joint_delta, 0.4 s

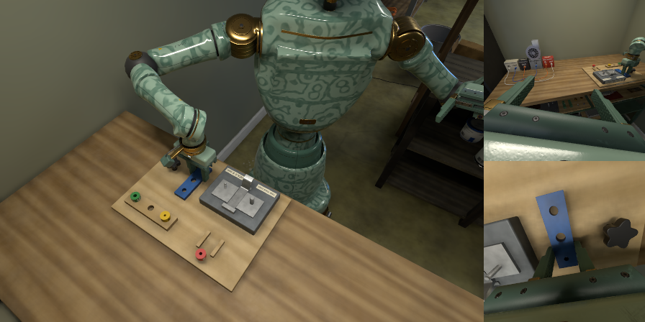R joints 75 73 -66 117 -134 112 38, 435 -358 25, -1 0 -100, -53 -85 0, 38. L joints 11 50 35 135 -102 72 -50, 449 291 258, 70 -69 -17, -71 -66 -25, 110. Torso joints 243. Base. Camera 971 -220 750, -63 -1 -78, -3 100 0

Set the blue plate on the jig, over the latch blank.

R574487501502494589417490 L500500500499500500499500 B500500500
